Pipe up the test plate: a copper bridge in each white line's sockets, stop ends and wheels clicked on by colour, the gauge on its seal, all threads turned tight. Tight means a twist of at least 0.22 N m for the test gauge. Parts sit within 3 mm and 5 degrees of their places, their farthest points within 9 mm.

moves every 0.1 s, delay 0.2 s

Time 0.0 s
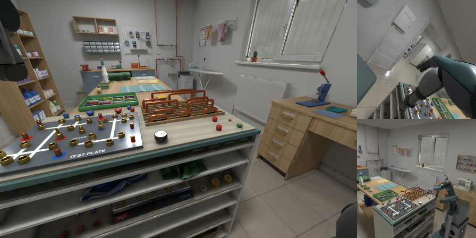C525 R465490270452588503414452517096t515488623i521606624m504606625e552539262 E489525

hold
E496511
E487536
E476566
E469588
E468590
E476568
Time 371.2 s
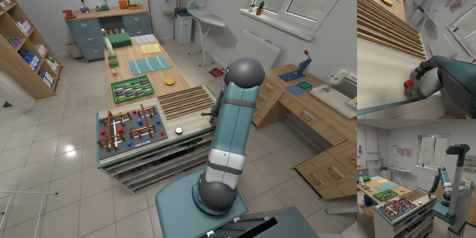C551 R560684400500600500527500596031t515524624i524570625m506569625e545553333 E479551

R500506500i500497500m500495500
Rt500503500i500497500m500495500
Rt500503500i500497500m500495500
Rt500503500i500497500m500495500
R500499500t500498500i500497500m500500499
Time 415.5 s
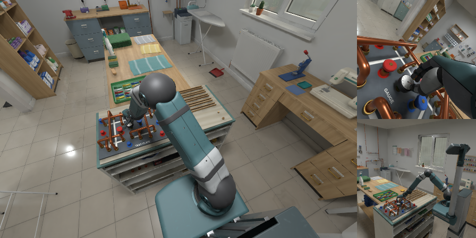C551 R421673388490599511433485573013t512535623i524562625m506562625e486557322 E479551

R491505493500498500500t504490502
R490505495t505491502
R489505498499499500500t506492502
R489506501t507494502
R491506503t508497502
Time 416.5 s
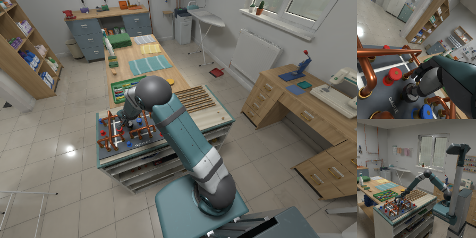C551 R413672386491599509430487570023t515524626i524562625m506562625e482558322 E479551

R499507500501500501500t505508499
R498502500t505508499
R498497501502498500500t505509498
R499492501505494497500t502506498
R502488499507489493500t497496500i500504500m500504500
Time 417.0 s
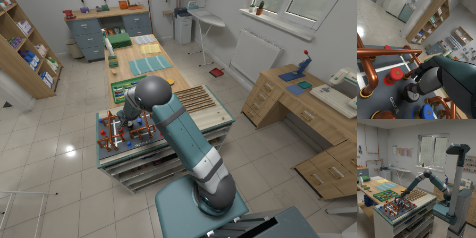C551 R414672385491599510429487570016t519532625i524562625m506562625e483558321 E479551

R506492499511484489500t495481500i500516500m500516500
R510498500514480486500t496477500i500520500m500520500
R511503499514480485500
R509506499512481487500t499491500
R505508499509486490500
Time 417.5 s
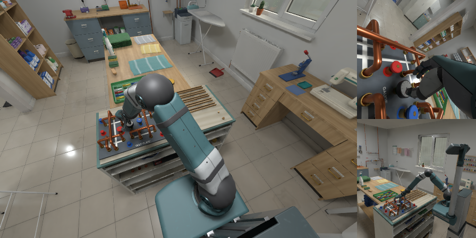C551 R417669385504596527412491546048t516516624i524579625m506579625e485555319 E479551

R502508500506490493500
R500505500504494496500
R500502500502497498500
R500501499
hold
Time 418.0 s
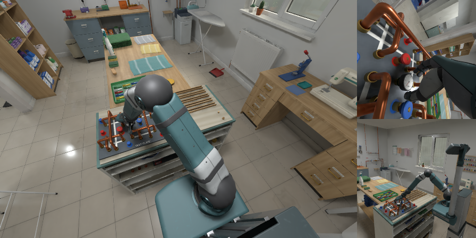C551 R419672386511591541403500526058t515510624i524583625m506583625e484556319 E479551

R500500500500500500500
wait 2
R500505499
R500509498t500502500i500499500m500499500
R501512498
R501511499t500506500i500495500m500495500
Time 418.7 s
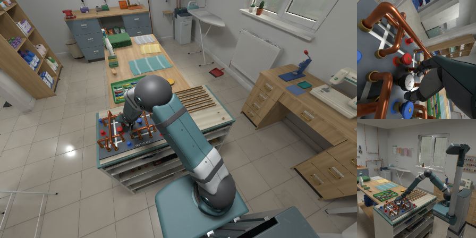C551 R419673385511590541403500526058t515510624i524583625m506583625e483557320 E479551

R500508500i500495500m500495500
R500505500t500505500i500495500m500495500
Rt500504500i500495500m500495500
Rt500504500i500495500m500495500
R500500500t500500499i500499500m500499500
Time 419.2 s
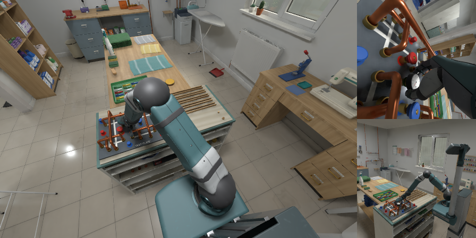C551 R419678385511591541403500525045t515517624i524577625m506577625e482559321 E479551

R500500500499501500500t501512498i499495499m500494498
R500500501494507502500t502525494i499489498m500489496
R500499503488514504500t503533491i498484497m499484495
R500498504484519506500
R501498504483523508500t505534490i498483496m499483495
R502499505483527511500
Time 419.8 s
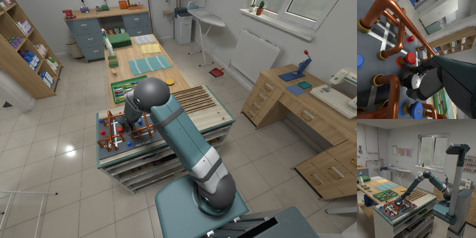C551 R419678385512594532406500535040t514519624i524574625m506575625e482560322 E479551

R503499505483529513500t507534489
R504499504484531515500t509534489
R504500504485532517500
R505500503487531519500t512534490
R506501502489530521500t515534490
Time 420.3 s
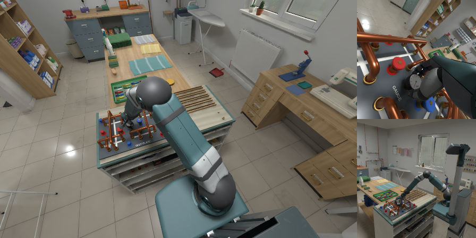C551 R419678385498600499434499575039t509520624i525573625m506574625e483560324 E479551

R506502501491528522500
R506502501493524522500t520533490m499482494
R506503500495520521500
R505503500496516518500t523532490i496483495
R505503501498510512500
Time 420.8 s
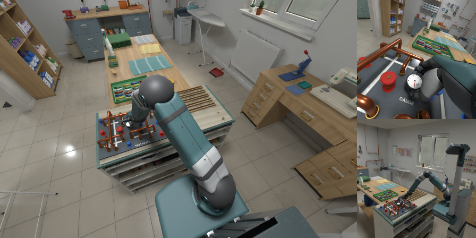C551 R419677385458590491478499598038t503522623i525573625m506575625e484560324 E479551

hold
Rt521532490i496481495m499479494
hold
Rt522532489
R503501502
Rt515525493i497485496m500484496
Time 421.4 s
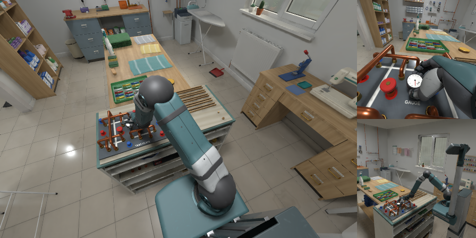C551 R419677385442582496492499600039t510521623i525574626m506577625e484561325 E479551

Rt505509499i499495499m500494499
Rt498499500i500501500m500501500
Rt499497500i500503500m500503500
R503500502t500496500i500505500m500504500
R503496502t503487500i499511499m500511500
R501488501t505490501i499508500m500507500
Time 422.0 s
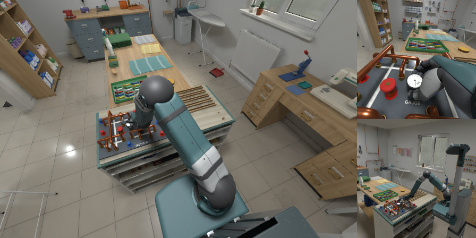C551 R420678385442581496493500600045t509518624i526577626m506580625e484561325 E479551

R500478500t505494501i499503500m500501500
R500469500t503495500i499504500m500502500
R501459500t502489500i499510500m500509500
R500452500t501490500
R500452500
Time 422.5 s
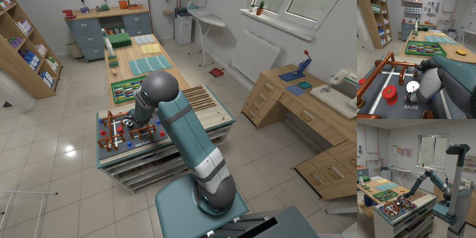C551 R420667385442581496494500600067t514506624i524588626m506588625e488555322 E479551

R500457500
R500470500
R499482500
R499492500
hold
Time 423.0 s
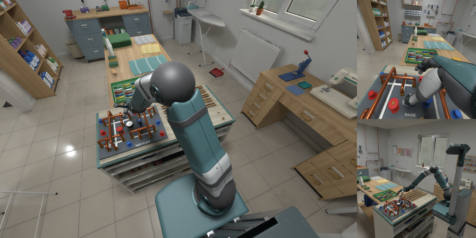C551 R420646386442581496494500600083t515497624i524596626m506595625e496544312 E479551

R500500499
hold
R500500500
hold
hold
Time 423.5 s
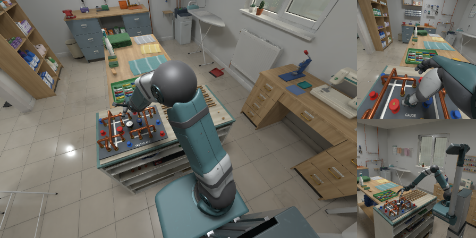C551 R420645385442581496493500600083t515497624i524596626m506595625e497543311 E479551

hold
hold
hold
hold
hold
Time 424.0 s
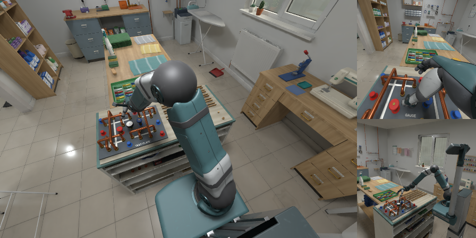C551 R420645385442581496493500600083t515497624i524596626m506595625e497543311 E479551

done
